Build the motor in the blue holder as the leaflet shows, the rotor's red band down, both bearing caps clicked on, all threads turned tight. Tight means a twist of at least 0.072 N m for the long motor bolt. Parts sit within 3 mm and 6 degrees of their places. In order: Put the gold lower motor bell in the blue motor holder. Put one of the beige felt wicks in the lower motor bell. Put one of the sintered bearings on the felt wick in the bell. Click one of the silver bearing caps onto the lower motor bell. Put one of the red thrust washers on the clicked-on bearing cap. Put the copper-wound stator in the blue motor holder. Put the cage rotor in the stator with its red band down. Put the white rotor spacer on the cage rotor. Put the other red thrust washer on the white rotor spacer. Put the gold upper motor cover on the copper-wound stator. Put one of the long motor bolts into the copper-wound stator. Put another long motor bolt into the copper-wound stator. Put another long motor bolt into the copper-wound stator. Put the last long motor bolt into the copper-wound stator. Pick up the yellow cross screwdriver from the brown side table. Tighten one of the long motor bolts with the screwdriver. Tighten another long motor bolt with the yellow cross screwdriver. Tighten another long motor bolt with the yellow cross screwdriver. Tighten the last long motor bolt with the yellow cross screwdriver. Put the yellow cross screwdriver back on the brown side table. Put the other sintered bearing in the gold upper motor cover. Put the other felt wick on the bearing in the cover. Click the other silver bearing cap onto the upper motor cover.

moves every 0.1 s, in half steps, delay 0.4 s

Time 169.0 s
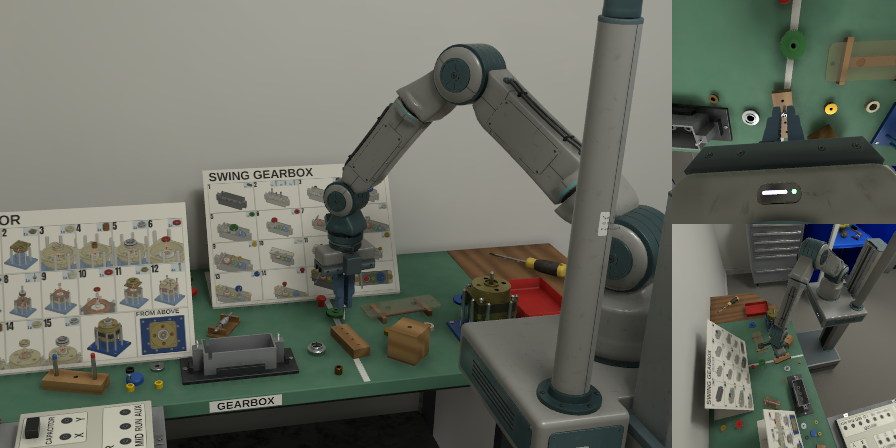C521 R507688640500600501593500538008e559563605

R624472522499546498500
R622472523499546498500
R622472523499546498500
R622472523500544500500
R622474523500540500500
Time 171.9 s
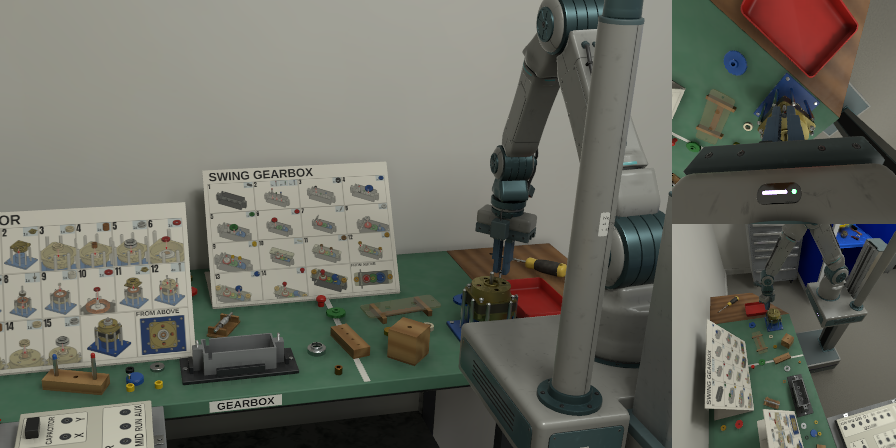C521 R586679656499600501585501448008e595546608

R500510500
R500512500
R500512500
R501512502
R501508502
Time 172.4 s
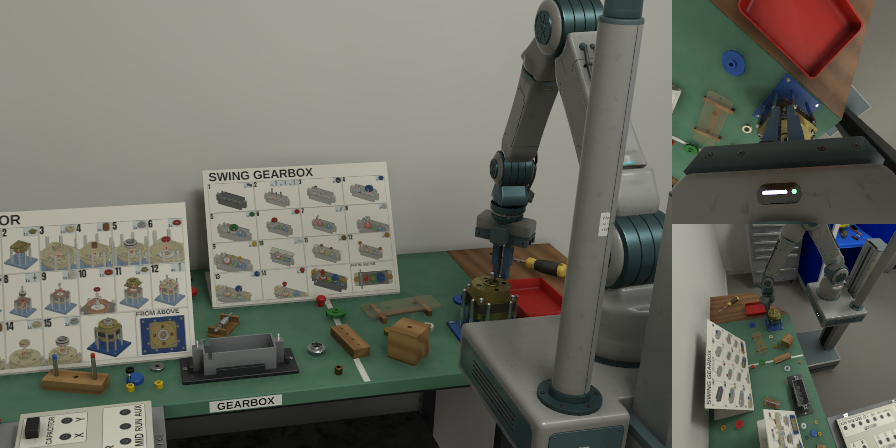C521 R586682656499600501585501448008e594548610

R502504499500500500510
R502500499500500500505
hold
hold
hold
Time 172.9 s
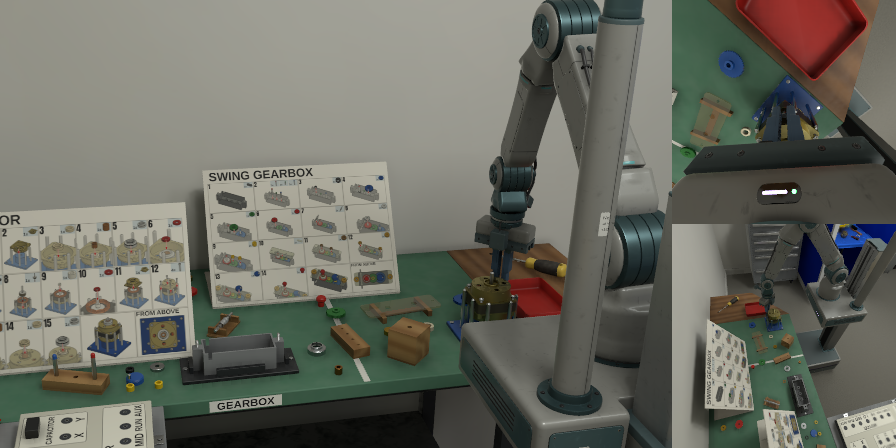C521 R586685656499600501585501448016e594550612

hold
R500484500
R502470503500500500503
R515468521500490500500
R533478546500476500507
R552498573500462500500
R565514589500448500509
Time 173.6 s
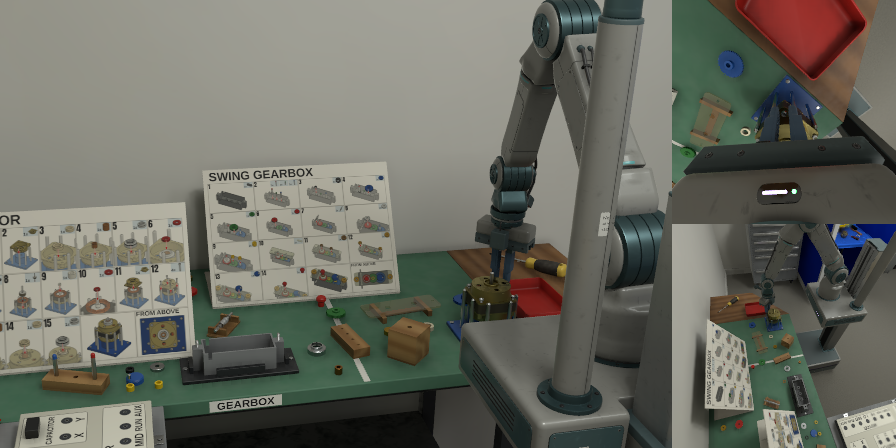C521 R587684656499600501585501448013e594549611

R570522598500438500500
R571522600500432500509
R570520598501428502500
R570520598503426501506
R573520599503426501500
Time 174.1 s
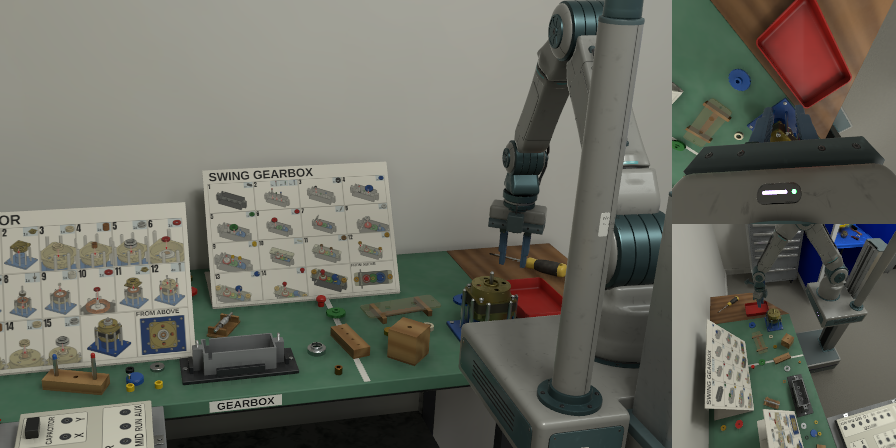C521 R598681673499600501598501478032e606554620

R571520600502428499500
R571520600502434499500
R568522595502442499500
R557526578503456501500
R541532559503468501500
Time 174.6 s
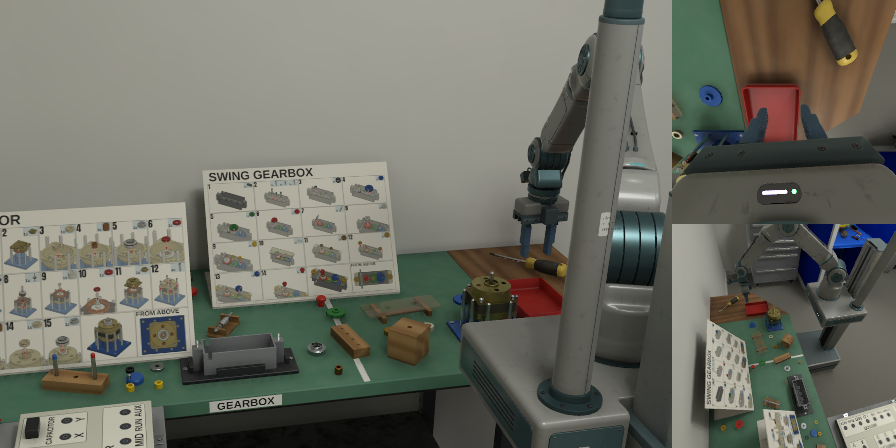C521 R615686697499600500593501538047e621569631

R521532534502482499500
R505530511
R498518501
hold
hold
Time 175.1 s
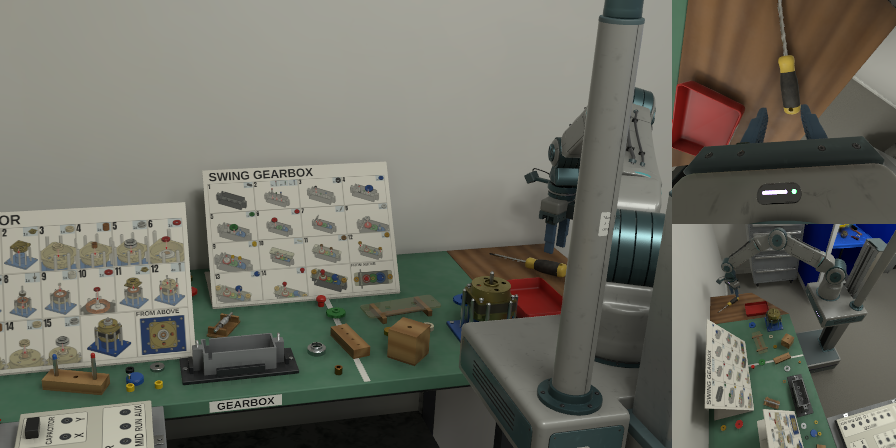C521 R632693720499600500563501577047e632595642

hold
hold
hold
hold
hold
hold
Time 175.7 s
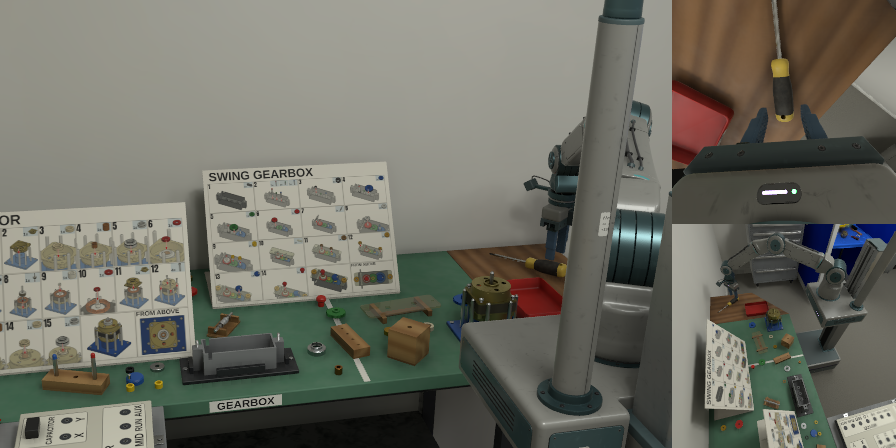C521 R632697721500600501563500578047e632597643

R502510499
R503518498
R505528497
R503530498
R501532497
R499532498
R500526500
R500518500
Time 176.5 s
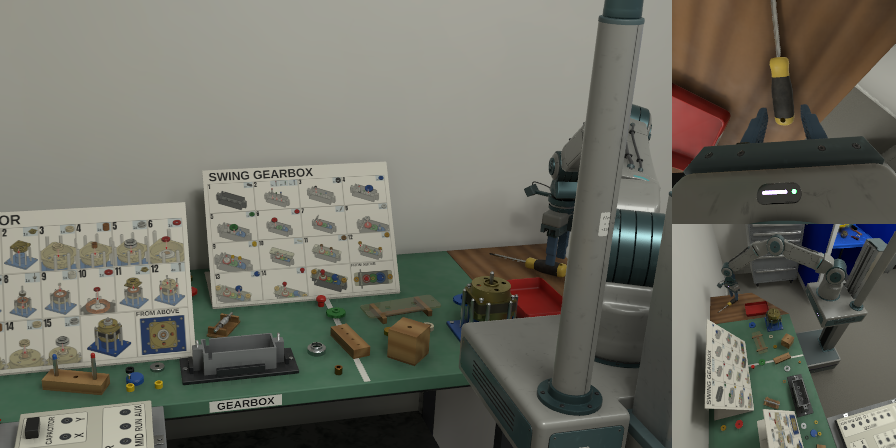C521 R633702720500600500563500578047e632600643

R500510500
R500504500
hold
R500500500500500500482
hold
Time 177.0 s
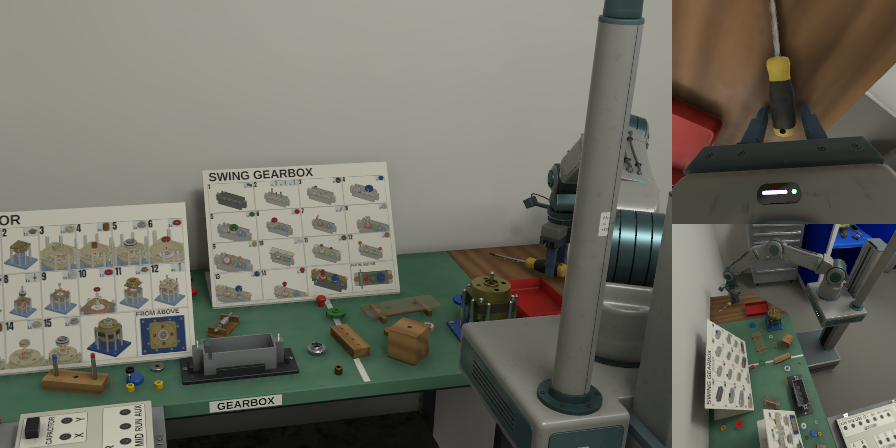C521 R633708720500600500563500578047e632604644

hold
hold
hold
R500500500500500500495
hold
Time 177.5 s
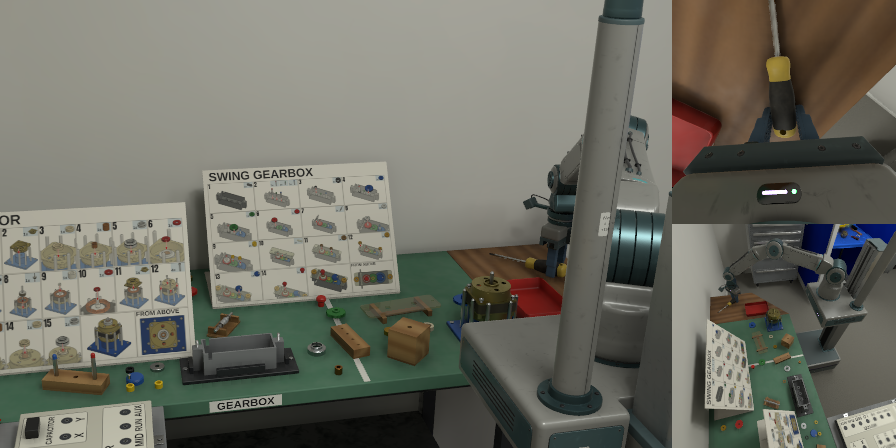C521 R633708720500600500563500578033e632604644

hold
R502484499
R506464499501498497500
R516440492500494488500
R523424481495490480500
R525410456486484469500
R522406433479476459500
R518414418473470449500
R518422418470466443500e424434476
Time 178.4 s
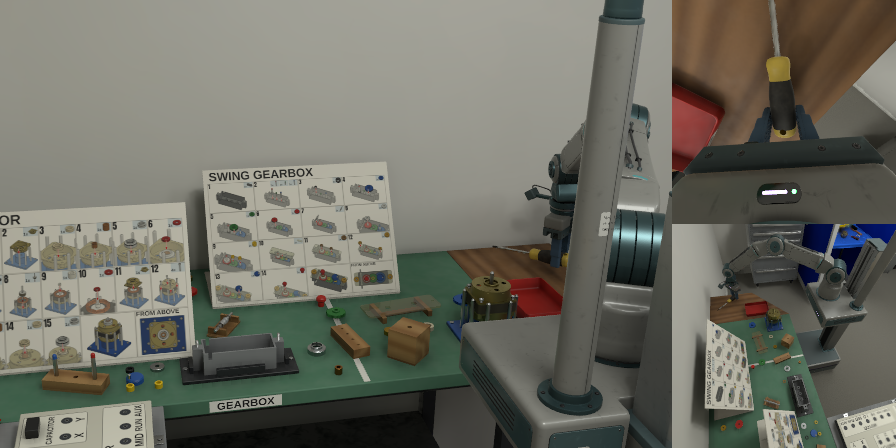C521 R636697718508600500559496581033e630594642

R518424437474464439500
R517418459480462437500
R508414483486460436500
R497418502492458437500
R482430520497456438500
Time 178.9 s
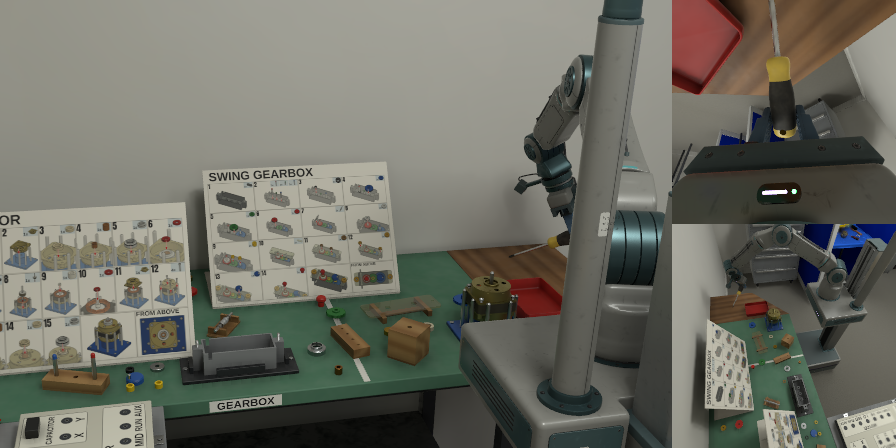C521 R641676701548587488535493593033e616577637

R470446535498456440500
R459472549500454443500
R459500556501456448500
R465526554502462457500
R474544546502470468500
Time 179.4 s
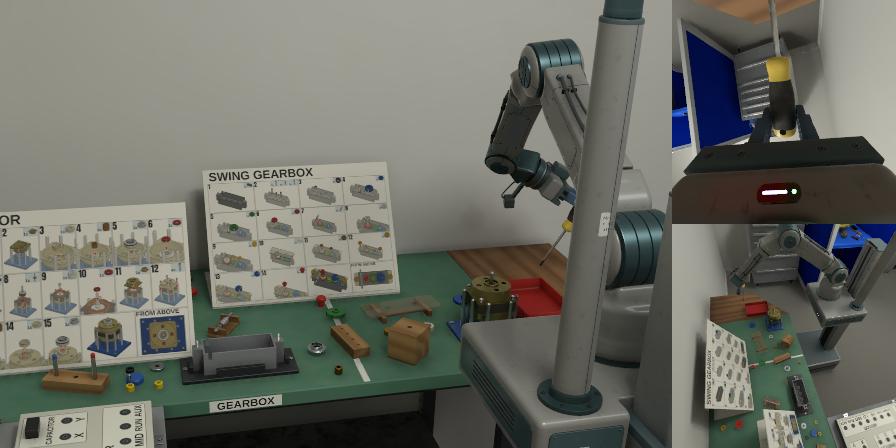C521 R639654701590541513489492599033e589571630

R486544527501482483500e481558519
R495536510500492493500
R501520502
hold
hold
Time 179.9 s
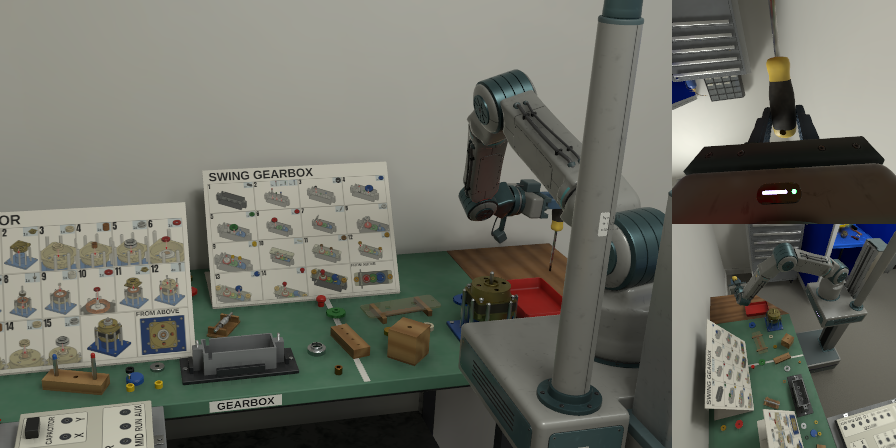C521 R631660713591509541459500591033e575585633

hold
R500502500
R500506500
R500508500
R500510500
R500510500
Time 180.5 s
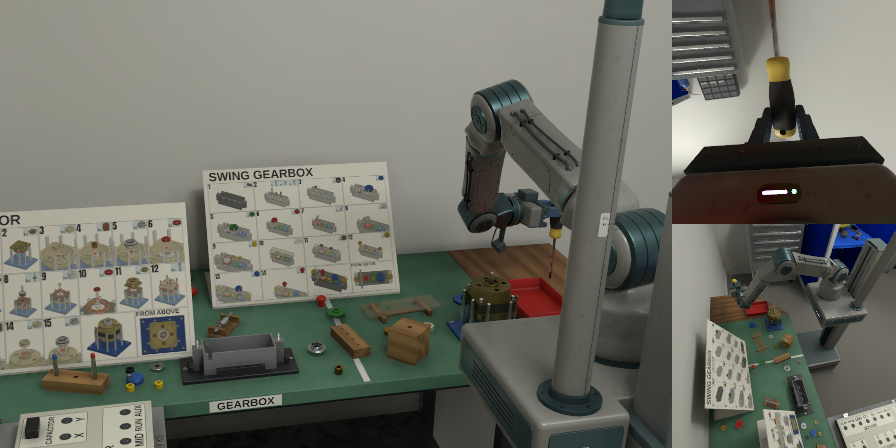C521 R631663714590508542458500591033e575590634

R500500500
hold
hold
hold
hold
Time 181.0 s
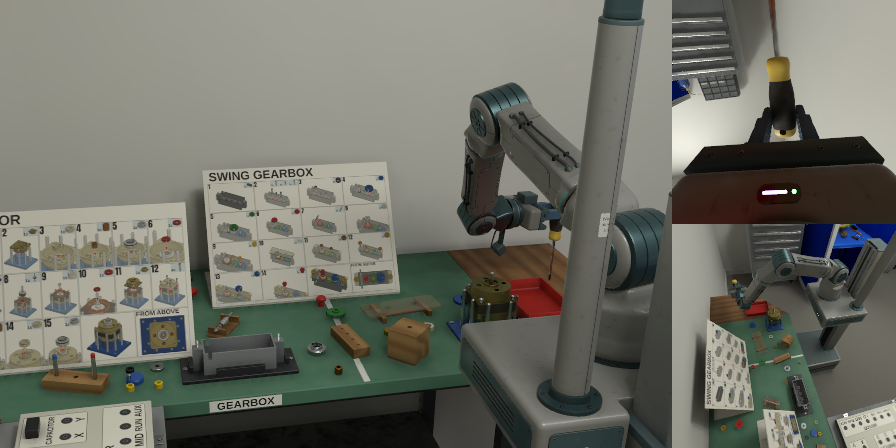C521 R631665714590507542458500591033e575592635

hold
R489502493499500503500
R475504487499500506500
R458510481494500513500
R449514478489500521500
R448520476486500527500
R450524477486500530500
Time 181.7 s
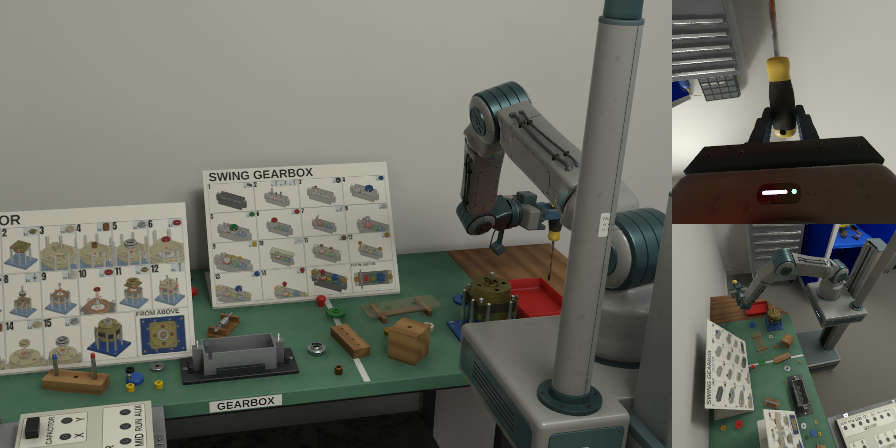C521 R629665713590508542458499591033e574591635

R457524480485502533500
R463520485485500533500
R469516488487500532500
R475516490487500532500
R480516491485500533500
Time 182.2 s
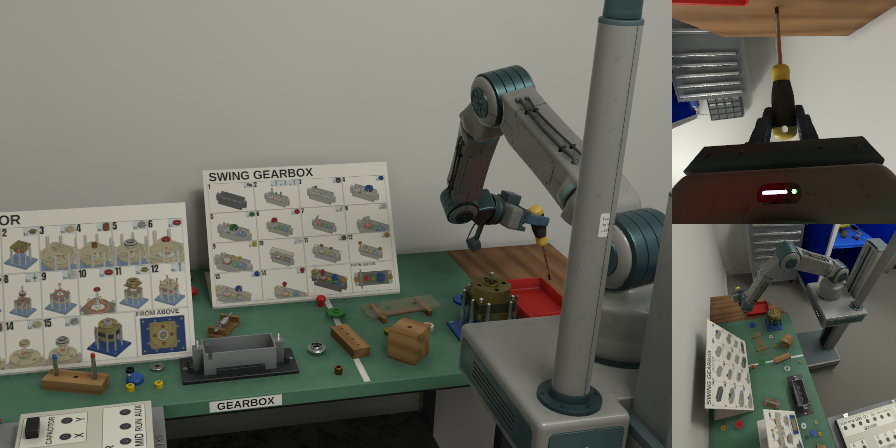C521 R616669707586531541457500590032e574582630

R483512492485500533500
R487510494487500532500
R490508495487500532500
R493506497487500529500
R494504499488500526500
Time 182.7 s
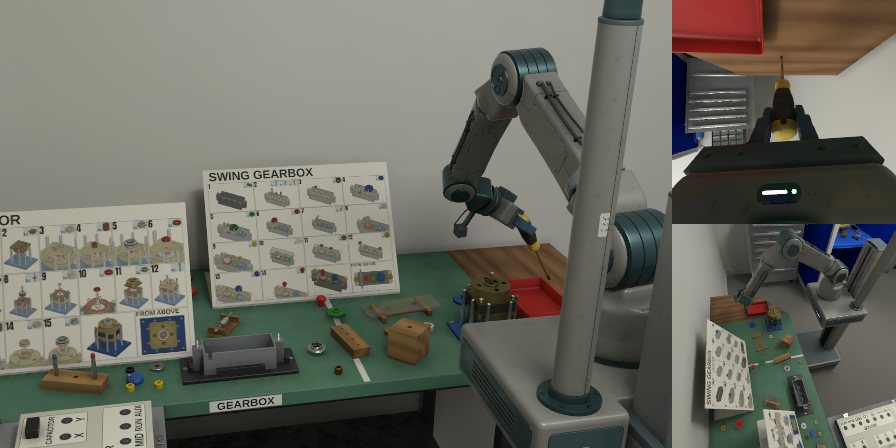C521 R609674704571562533458500591032e584572628

R496504500491500520500
R498502501495500515490
hold
hold
hold
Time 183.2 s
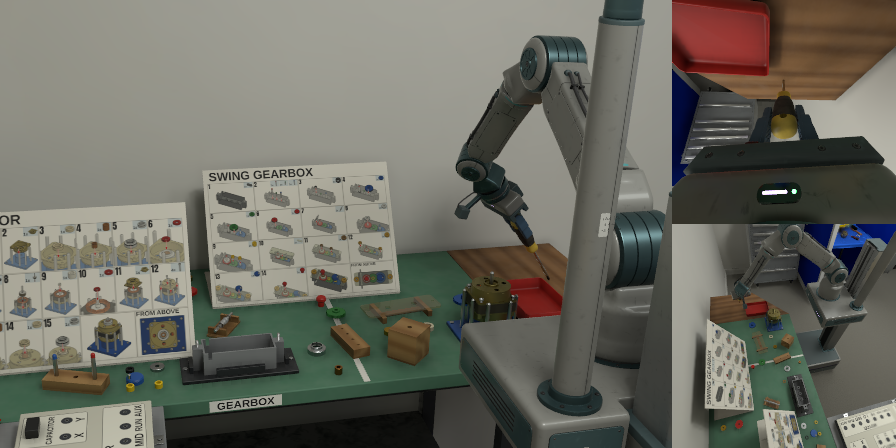C521 R607675703555579526458500591032e594567628

hold
R500502500499500503500
hold
hold
R499488498
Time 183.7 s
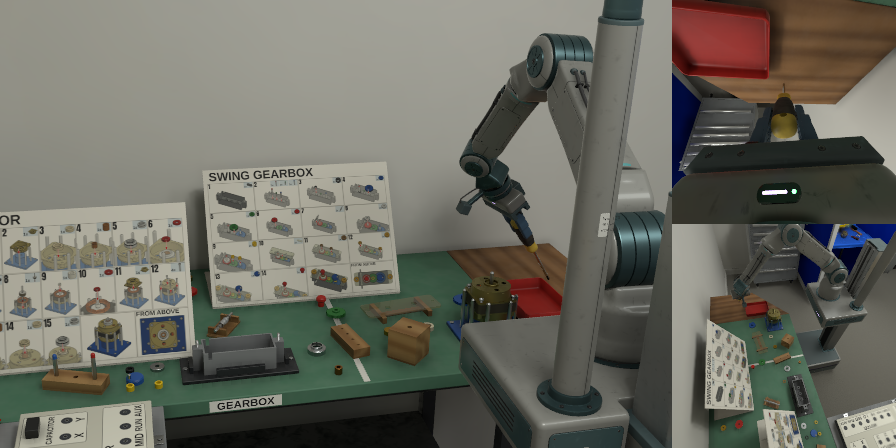C521 R607675703552582525458499591031e597567629

R499470498
R499444494497496507500
R491430482495488510500
R479426454492480517500
R465430425486472523500
R458434409481466526500
R454436402477462528500
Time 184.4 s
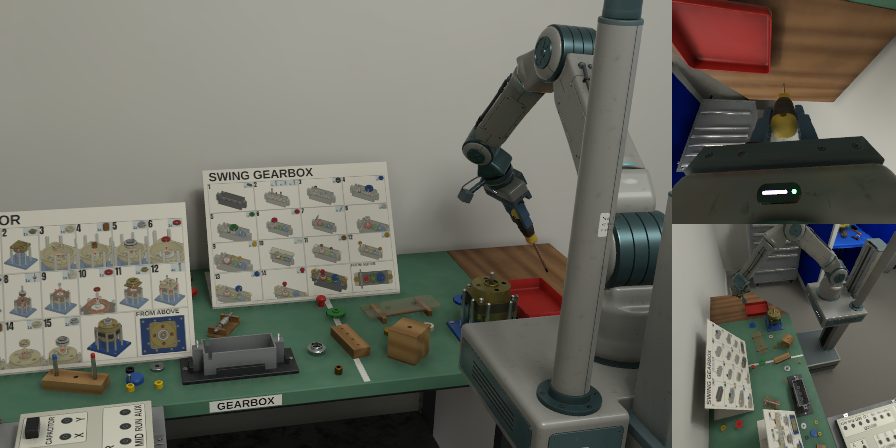C521 R606665701547585525454499589031e601559623

R451438398474460530500
R453438397473462528500
R456438398473464524500
R459444403474468518500
R467472424480478513500
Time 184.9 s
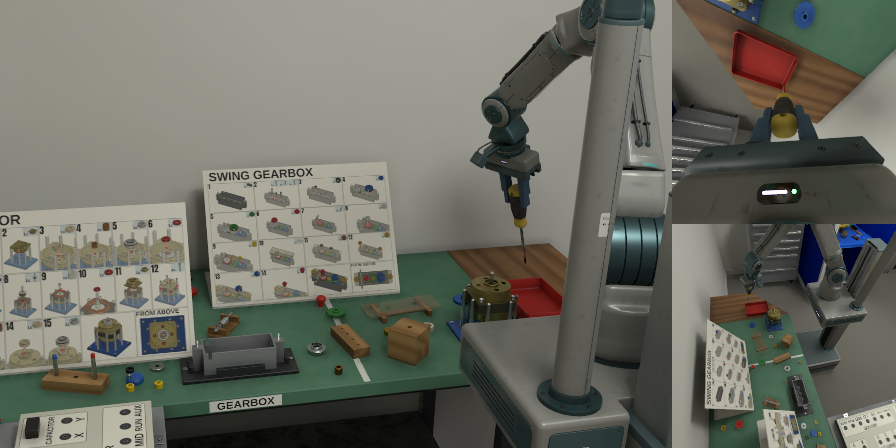C521 R595648678518596519429500570031e614540601

R477502448488486507500
R489522474493494504500
R496526490497498502500
R499518498
hold
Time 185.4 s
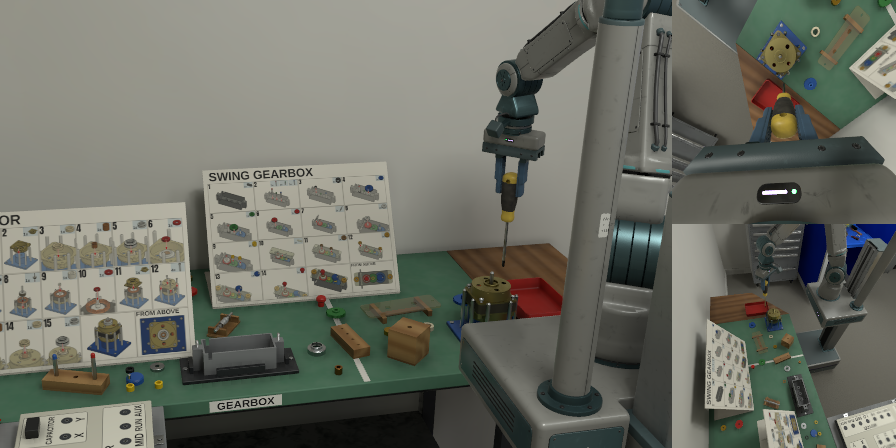C521 R587637657502600503415500552031e617534587

hold
hold
hold
hold
hold
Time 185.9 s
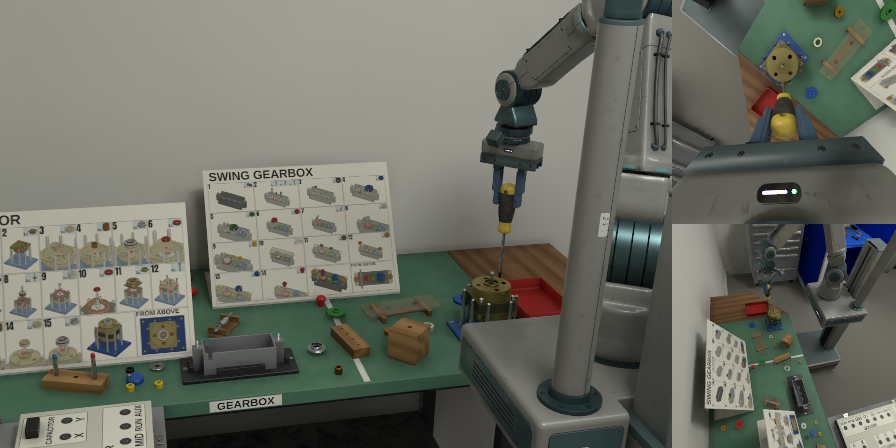C521 R586642654500600501414500550031e618534588

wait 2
R500504500502462499500
R501508497503428498500
R501508497504446500500
R500508500503480501500
R500508500
R500506500
hold
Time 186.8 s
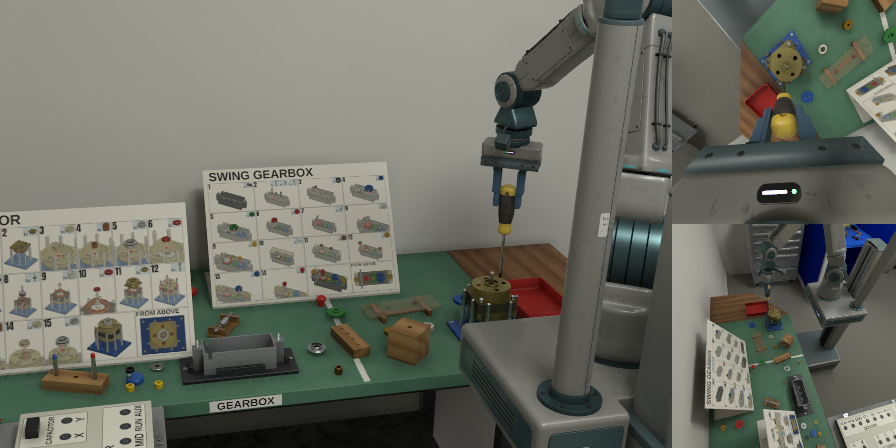C521 R586643654501600503402500521031e619534588

R500502500
hold
hold
R498502501500548500500
R498502501500594500500
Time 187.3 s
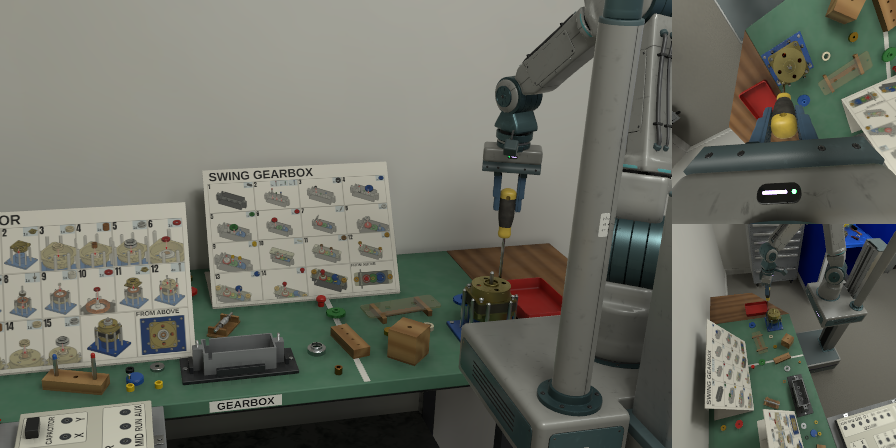C521 R586644654500600503402500518031e620535589

R498502501500612500500
R499502503500614500500
R501502502500616500500
R501502502499616498500
R500504500499616498500
R500504500499616498500
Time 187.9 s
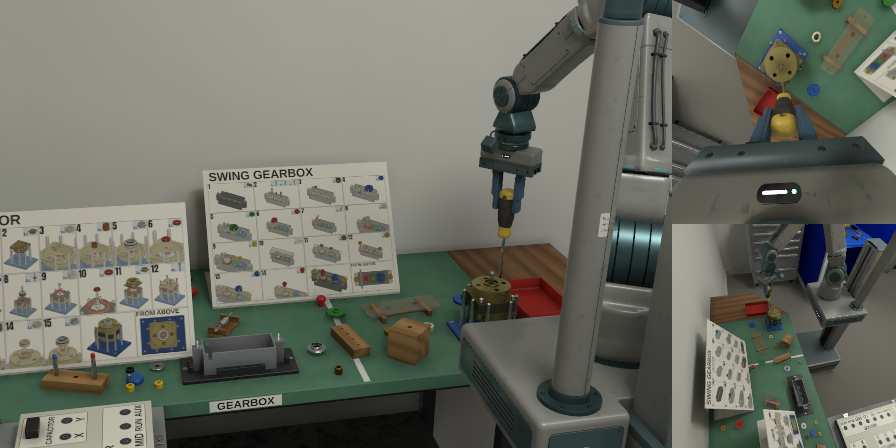C521 R586644654502600503424499566031e616534589

R502504499499614498500
R503504501497614499500
R502504499497614499500
R502504499497616499500e493502504
R501504497497616499500
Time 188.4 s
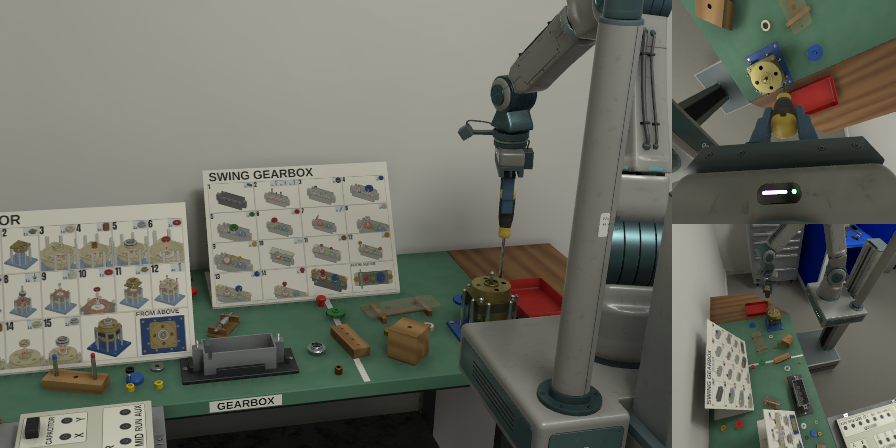C521 R585644655503600500521499598031e611534589

R502504499497614499500
R501504497497614499500
R501504497497614499500
R501504497498614501500
R501504497498614501500
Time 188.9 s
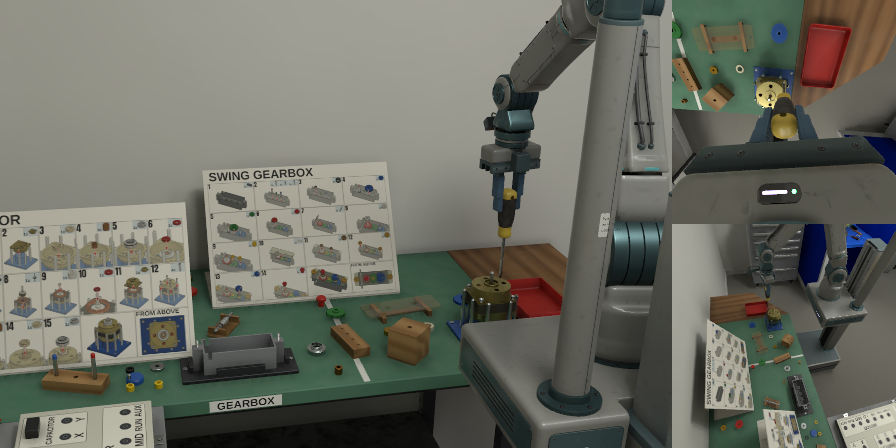C521 R586644655501600498598500520031e607534589

R500504496498614501500
R500504496498616501500
R498504497498616501500
R498504497498614501500
R498504497498614501500
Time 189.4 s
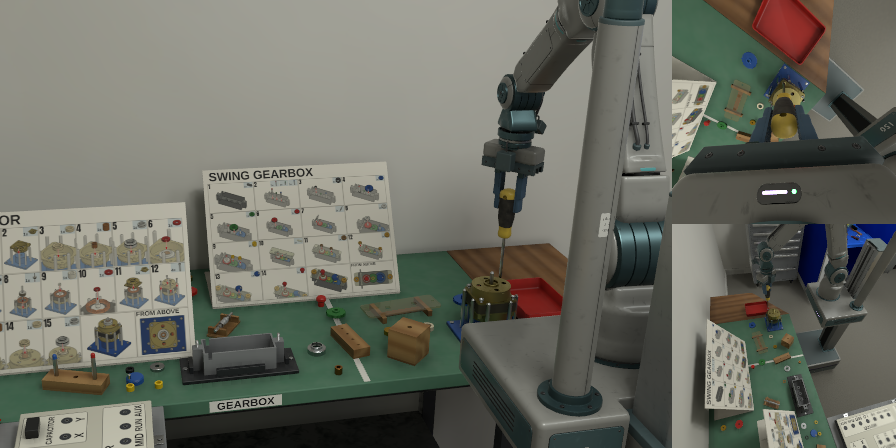C521 R586644655498600499573500432031e605534587

R498504497498606501500
R499504498498568501500
hold
hold
hold
